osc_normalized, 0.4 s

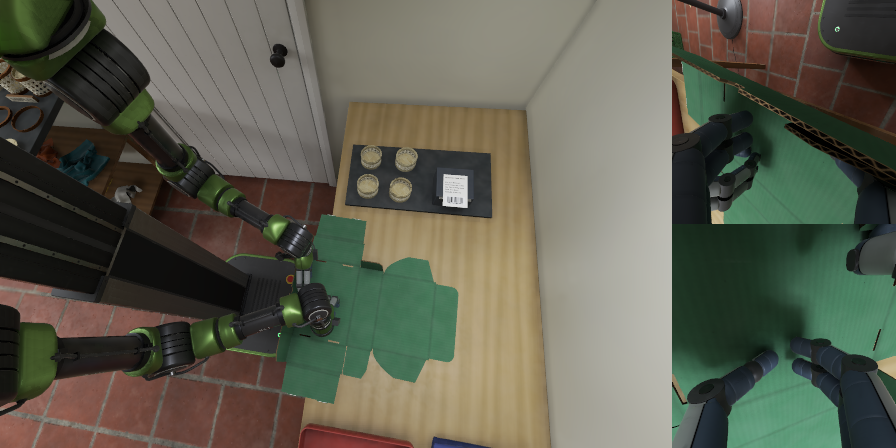R 448 -33 823, 9 34 -94, -2 94 34, 11, tips 0 -14 144, 12 14 146, -12 14 146. L 357 37 844, 6 -57 -82, -9 81 -58, 59, tips 0 39 146, 12 -37 147, -12 -37 147. Base. Camera 565 -126 1881, -13 33 -93, 99 15 -9

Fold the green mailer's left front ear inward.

[0.000, 0.000, 0.000, 0.000, 0.000, 0.000, 0.34, 0.000, 0.000, 0.000, 0.000, 0.000, 0.000, 0.000, 0.000, 0.000, 0.095, 0.073, 0.025, 0.000, -0.006, -0.111, 0.34, 0.000, -0.062, 0.004, 0.000, 0.062, 0.002, 0.000, 0.062, 0.002, 0.000, 0.000, 0.000]
